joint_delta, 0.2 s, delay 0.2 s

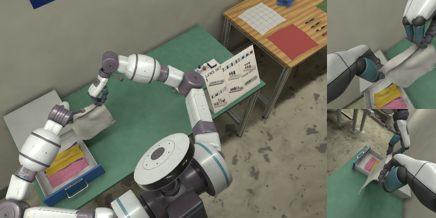R joints 106 31 -62 90 103 -83 -31, 717 4 392, 0 0 -100, -1 100 0, 0, tips 24 55 150, 30 74 153, 7 56 152. L joints 118 55 -78 115 68 -81 54, 715 193 392, 1 0 -100, -99 10 -1, 0, tips 18 -49 154, 32 -62 155, 6 -62 155. Torso joints 473. Base. Camera -260 201 1742, 46 -27 -85, -57 -82 -5

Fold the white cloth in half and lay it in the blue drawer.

Rt500505498i500494498m500499499 L500500500500500500500501t505478492i498514494m501507497 B500500500
